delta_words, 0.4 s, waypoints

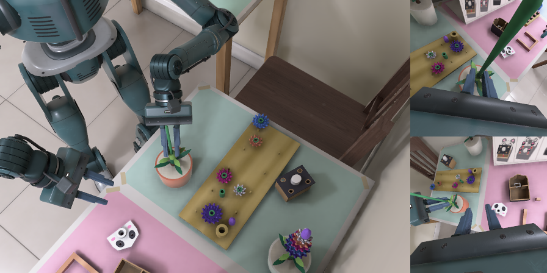R -229 816 319, 61 79 0, -27 21 -94, 30. L -99 910 462, 2 72 -70, -100 0 -4, 16. Camera 1041, -2 88 48, 100 2 0

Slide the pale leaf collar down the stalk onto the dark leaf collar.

R right 0 tipaway 0 L down 2 tipaway 0 open 11
